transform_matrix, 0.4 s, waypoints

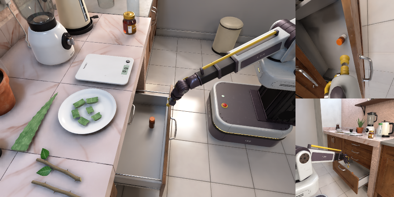R 653 264 440, 34 0 -94, -94 1 -34, 40. Camera 694 1049 1424, 8 -64 -77, -99 -14 2
matrix: -0.003 -0.941 0.339 0.653 -1.000 0.005 0.004 0.264 -0.006 -0.339 -0.941 0.440; gripper: 0.040

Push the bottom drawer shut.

matrix: -0.004 -0.913 0.408 0.613 -1.000 0.004 0.001 0.257 -0.002 -0.408 -0.913 0.431
